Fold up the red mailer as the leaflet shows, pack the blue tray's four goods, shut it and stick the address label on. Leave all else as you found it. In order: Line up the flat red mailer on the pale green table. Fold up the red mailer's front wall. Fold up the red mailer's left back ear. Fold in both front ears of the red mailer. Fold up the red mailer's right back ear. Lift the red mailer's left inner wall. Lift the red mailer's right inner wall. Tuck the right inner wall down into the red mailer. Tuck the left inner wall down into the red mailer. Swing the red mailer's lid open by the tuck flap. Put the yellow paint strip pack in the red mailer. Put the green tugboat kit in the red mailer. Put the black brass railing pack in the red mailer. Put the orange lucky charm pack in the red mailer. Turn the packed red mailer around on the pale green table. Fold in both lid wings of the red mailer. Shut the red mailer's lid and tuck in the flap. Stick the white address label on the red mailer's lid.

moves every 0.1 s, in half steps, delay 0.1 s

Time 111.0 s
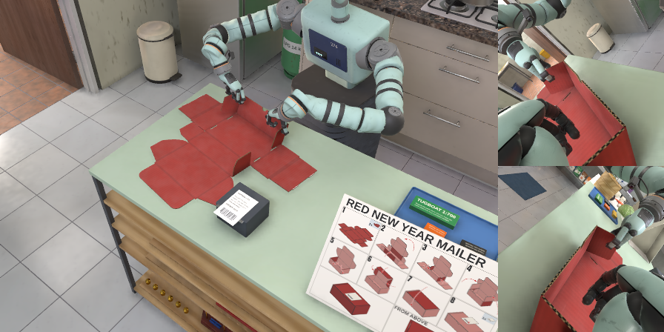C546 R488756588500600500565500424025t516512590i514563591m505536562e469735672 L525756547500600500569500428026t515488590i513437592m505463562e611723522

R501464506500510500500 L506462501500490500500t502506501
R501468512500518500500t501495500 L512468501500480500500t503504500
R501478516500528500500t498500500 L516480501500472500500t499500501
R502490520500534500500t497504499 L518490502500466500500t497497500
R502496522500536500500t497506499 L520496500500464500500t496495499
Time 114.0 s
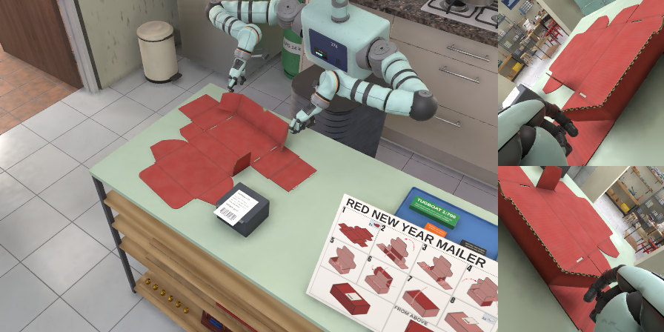C546 R489758608500600500440500420028t513511591i514567591m505536562e467720692 L547758547500600501584500554029t513489591i513433592m505463562e632709522

R498486454t501503500i500497500 L454486500t500497500i500503499
R506486450498498500500t500506499i500494499m500500498 L451486508t501494499i501507498m500500497
R518490451498494500500t500509498i501491497m500500497 L454490520500504500500t501491498i502510497
R530494456500492500500t500509499i501492498e505518444 L457494530498508500500t501491498i501508498
R533498465500488500500t501508498i501493498m500500497 L465498533498512502500t501492499i501507499m500500497
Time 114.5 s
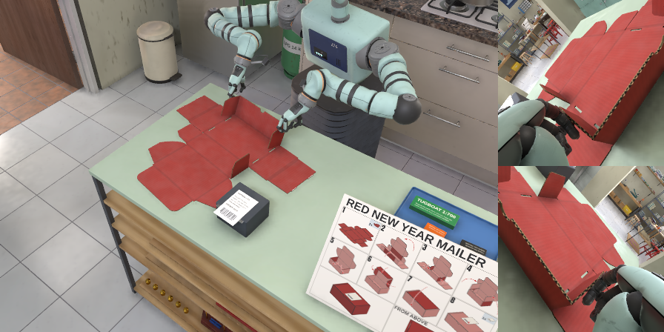C546 R490757596501600500442501419019t513517590i514561590m505536561e466722679 L535757548501600501584499554020t513484590i514439590m505463560e619711521

R531502473498484500500t501508499i501494499m500500497 L473502534500516502500t501492499i501506499
R520504482498488502500 L480504522500512502500t501492499i501507499m500500497
R507504487498494500500i500496500m500500497 L485504509500506500500m500500497
R501504488500496500500t501504499i500496500 L488504501500504500500t500498500i500502501
R499502488 L488502499500504502500t500501501i499499502m500500498
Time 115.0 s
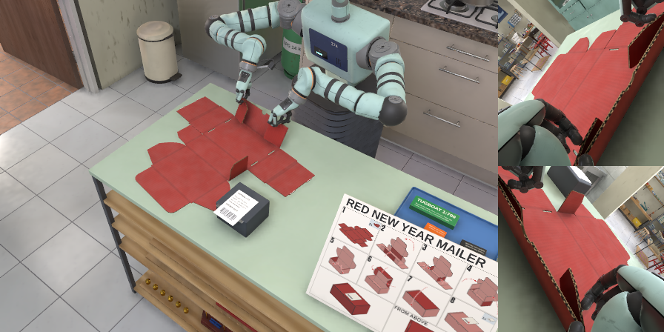C546 R496758589501600500450500413007t514526589i515554589m505536557e468726671 L528758554501600500589499545005t514473589i515449589m505463556e610713522

R499502490500498500500t501501501i500499501m500501499 L490502499t501500501i500500502
R501500492498498500500t500501501i500499501m500501500 L492500501500502500500t501499500i500501500
R500500496498498500500i500498500 L496500502t501497500i501503500m500500501
Rt500503499
R502498500i500498500 Lt500496499i500504499
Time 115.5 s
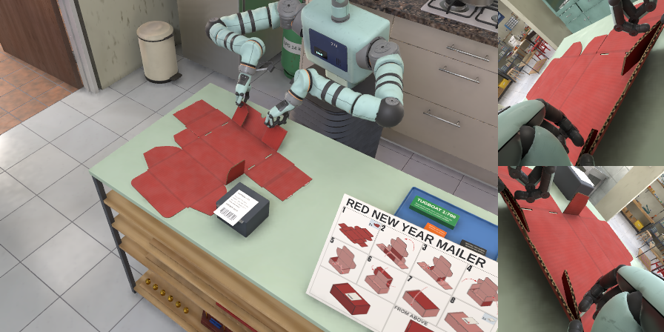C546 R495759586501600500452500412005t514527590i515552590m505537555e468728670 L525759554500600500590500543005t515474590i515449590m505463554e609715522

Rt500504499i500497500 Lt500494498i500504498m500499499
Ri501497499m500500499 Lt500495498m500499498
Rt501505498i501496498
Rt501505498i501497499m500500498 Lt500494497i501505498
Lt500493497i501506498
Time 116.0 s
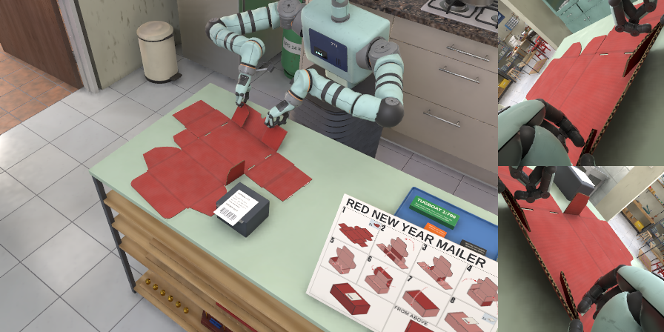C546 R495759586501600500452500412003t514528590i516550590m505537554e468728670 L525759554500600500590500543005t515474590i515449590m505462553e609715522

Ri500498500 Lt500492496i501507497
Rt501505498 Lt500491496
Ri500497499 Lt500490495i501508496
Lt500489495i502509496
Rt500504499i500498500 Lt500493496i501505498
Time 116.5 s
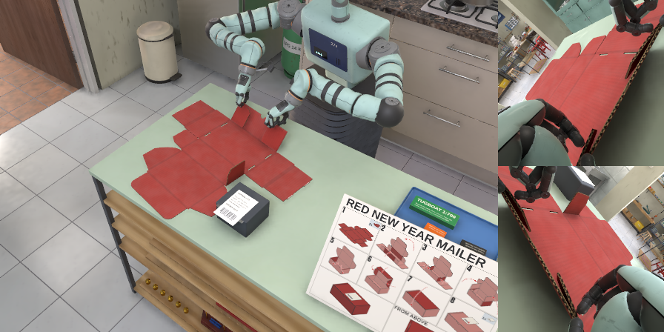C546 R495759586501600500452500412001t515529590i516549590m505537553e468728670 L525759554500600500590500543003t515472590i516452589m505462553e609715522

R502498502t499501500i500499500 L502496502t500502501i499497502
R502496504t499499500i500501500 L504496502t500505502i499494503
R503496508500502500500t499498500i500502500 L508494503t500506501i499493502
R503494510t500497500i500502500 L510494503500498500500t500506501i499494502
R503494510500502500500t500497500i500502500 L510496503t500505500i499495501
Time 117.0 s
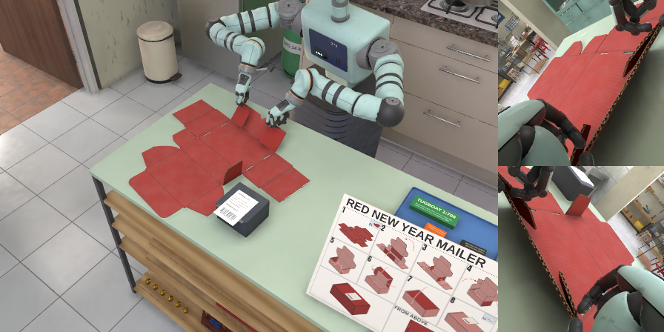C546 R496759586501600500452500412003t515528591i515550591m505537553e468727670 L526758554500600500590500543003t515472590i516451590m505462553e609714522

R505494510t499494501i499506500m500500501 L510496503500498500500t500507501i499492501m500500501
R505494510500502500500t499489501i498513500m500499505 L512494503500496500500t499510501i498485501m500501504
R503494512500504500500t499488500i498519500m500500505 L512494501t498513501i497479500m500502506
R499494512500504500500t498489499i498518499m500500505 L510494497500496500500t498514505i498476504m500501506
R493492509502506500500i499511499m500500505 L510492495500494500500t499511504i499479504m500500505
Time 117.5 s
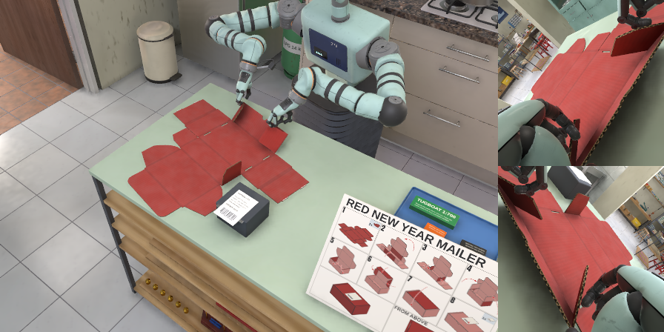C546 R496758589501600500450500414020t514517591i514563591m505537557e468726672 L529758554500600500589500546023t514485591i513435591m505463557e611713522

R489492511502508500500t500497499i500502500 L511492491500492500500i500487504
R487492513500508500500t501499500i500496501 L511492487500492500500t500503501i501503502m500500502
R487492515500508500500i500495501m500500501 L513494485500494498500i501510502
R486494517500506500500 L518494483500494498500
R486494519500506502500 L520494484500494500500i500505500
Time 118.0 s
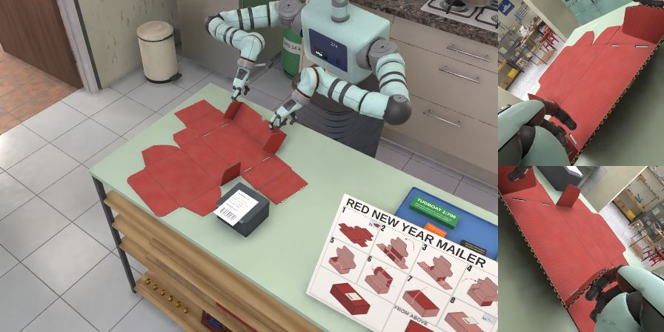C546 R493756592501600500444501417029t513511590i513570591m505536562e467724675 L532757551500600501586499551041t513496596i513421597m505464562e614711521

R486494521 L521494486500494500500
R488490523500504500500 L521490488
R490484521 L519482490498498500500
R491468513500498500500 L511468493500500500500
R488454505498492500500 L498456496500506500500
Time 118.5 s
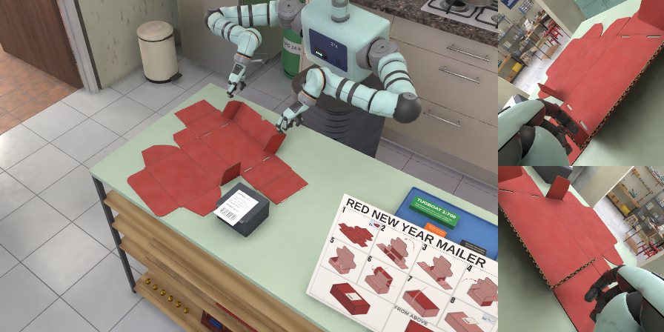C546 R489754598500600500441500419028t513511590i513568591m505536562e466720682 L537754547500600500584500555038t513496596i513426597m505464562e622708521

R473458486496480502500 L470456495500520500500
R457468466492466503500 L442466495500534500500
R442484453488454503500e504546500 L416480493500548500500
R431498446486446505500e507560491 L400494491500554502500
R427512443486446505500 L399502489500556502500
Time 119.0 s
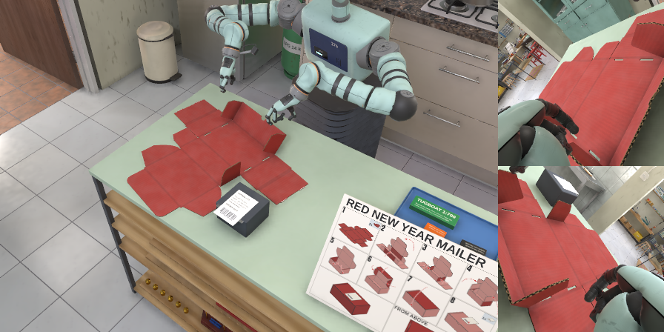C546 R479746591500600495463495407028t513511590i513568591m505536562e467723684 L525745545501600501595499532038t513496596i513426597m505464562e615709521

R428524447486450505500 L405508487500554502500
R430540456486456503500 L421526483500542504500
R429554462486462501500 L442548477500528504500
R427560463488464501500 L460572470
R429562464490466501500 L475584466498504502500
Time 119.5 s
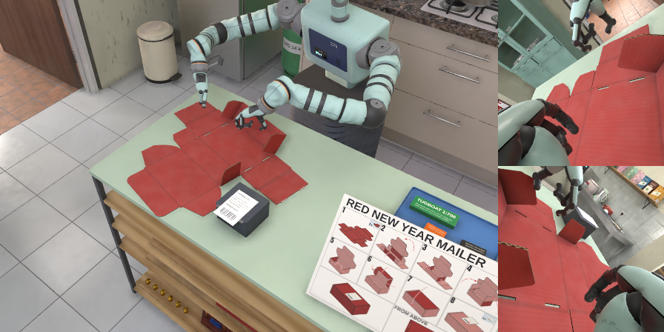C546 R459755577503598483507483402028t513511590i513568591m505536562e469736676 L501752540501600501599499490038t513496596i513426597m505464562e596719526

R439556468492470501500 L485582471
R452546474494476501500 L492570479
R475528484496486502500 L499554490
R492510495498494502500 L502540498
R500500500 L502524500
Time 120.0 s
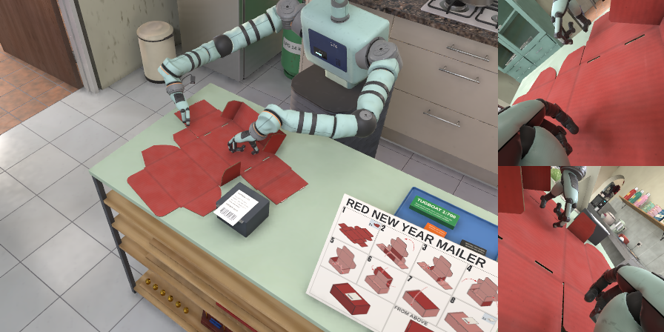C546 R443769569509597477531476408028t513511590i513568591m505536562e474739657 L496772533501600501599500488038t513496596i513426597m505464562e593731529

L502526500
L502526500
hold
Lt501501502i501501502
Li501502502
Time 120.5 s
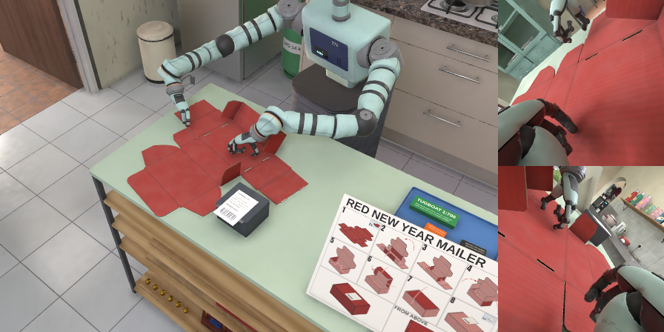C546 R443769569509597477532476409028t513511590i513568591m505536562e475738655 L496773533500600500599500488039t512495595i512425595m505464562e592732529

hold
L502526500t501500502
R498498498 Li501501502
R496498498 Lt502500503
hold
Li501501502
hold
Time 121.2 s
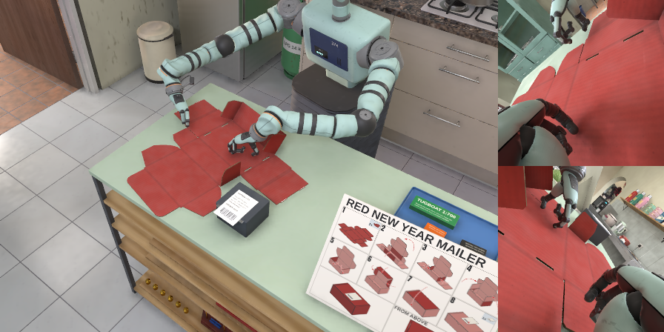C546 R443769569509597477532476409028t513511590i513568591m505536562e475738654 L496772533500600500599500488039t512496596i513427596m505464562e592732529

Lt502499503i501500502
R498502496500504500500
R495506490500510500500
R489512483500516500500
R486518477500524500500 Lt502498502
R486518475500526500500 Li501499501
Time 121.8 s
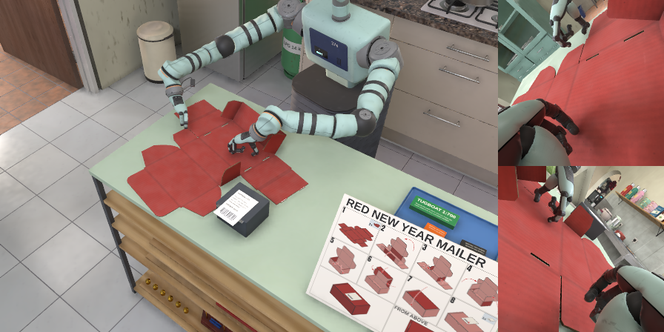C546 R441771567507597477526476406028t513511590i513568591m505536562e476738654 L496772533500600500599500488039t512496596i513427597m505464562e592732529

R492514477500522502500
R500508480500514502500
R508508483500506500500
R510508483
R509508487 Lt503499502
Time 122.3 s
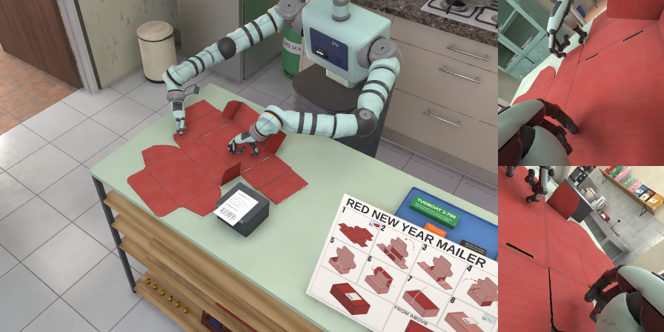C546 R440773562503597476510476403028t512511590i513568591m505536562e477740652 L496772534500600500599500488038t512495596i512426597m505464562e592732529

R507508491t501499500
hold
hold
R503504494t503501500
R503498494
R505484492t504501500
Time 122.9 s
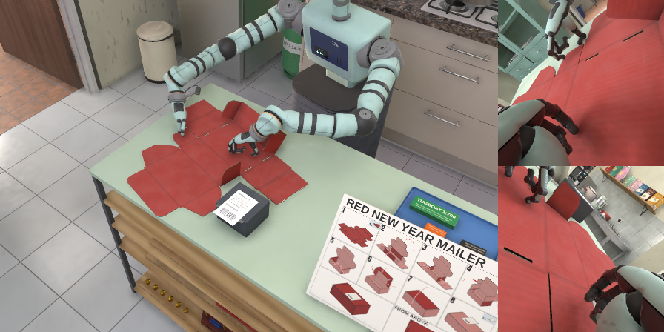C546 R441773561502597477510476403030t511510591i513568591m505536562e477739651 L496772534500600500599500488039t512496596i512426597m505464562e592732529

R509468489
R516454481t504502499 Li501498501
R520448478t504503499 Lt503497501
R513458485t505504498
R500476498498500498500
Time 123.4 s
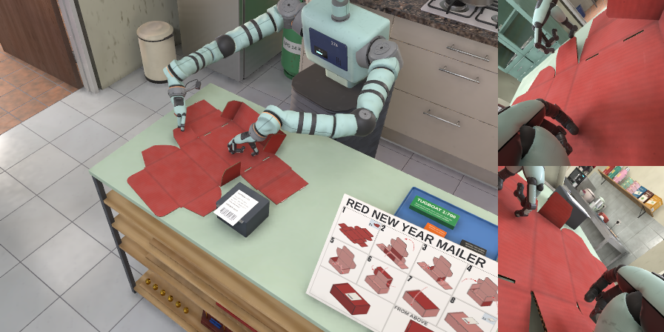C546 R442764559502597476510476403030t511509591i513568591m505536562e476736651 L496772533500600499599500488039t512496596i512427597m505464562e592732529

R487512515494500497500t504502499
R478548526494502499500t499500500 Lt503498502
R482558520494502499500t498498500
R491550511496500500500t497498500
R496528504t498499500
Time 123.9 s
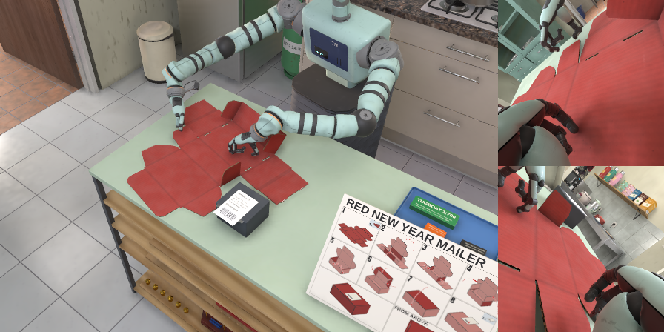C546 R440769562503596472509472405027t515512590i513568591m505536562e476740654 L496772533500600500599500488038t513495595i513425596m505464562e592732529

R500508500498500500500 Lt503498503
hold
hold
Rt500499500
hold
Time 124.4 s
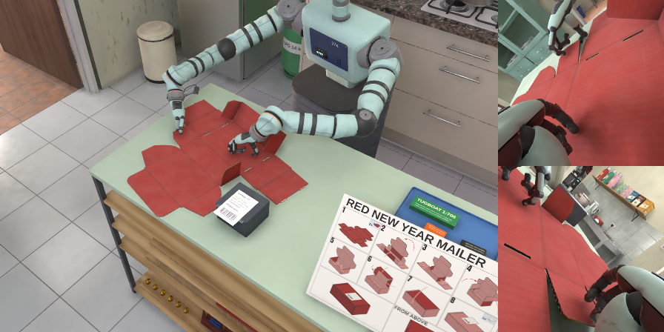C546 R439772562503595470509470405028t513512590i513568591m505536562e477742655 L496772533500600500599500488038t513496596i513426597m505464562e592732529

R500502498
R500504498
Li500499502
hold
Rt501499500 Lt503498502
hold
R502504496
R509504489
R516496479 Li501499501
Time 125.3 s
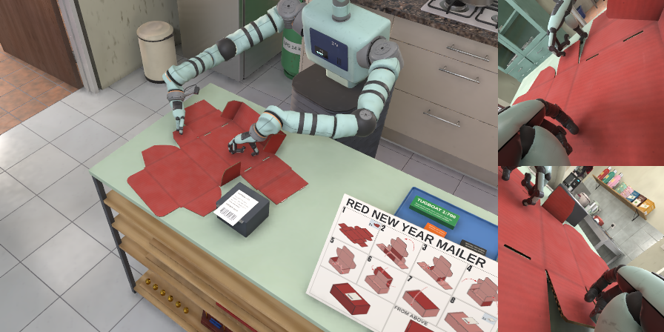C546 R440772562503596471510470405029t512511590i513568591m505536562e477742654 L496772533500600500599500488038t513495596i513426597m505464562e592732529

R520482474502500500500
R525466468504500500500
R532452461508500501500
R540454451514500501500t500501500
R547466442516500501500 Li500499501
